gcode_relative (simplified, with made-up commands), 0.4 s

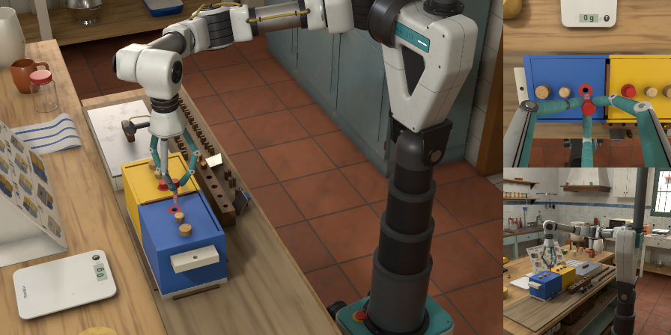R 602 -132 228, -1 0 -100, -62 -79 1, 16, tips 0 -12 199, 13 8 199, -14 8 199. Base. Camera 1084 1137 1212, -39 -72 -57, -87 48 -2

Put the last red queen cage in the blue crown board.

G91 G1 X0.8 Y1.1 Z-0.1 A0.0 B0.0 C0.0 S1.3
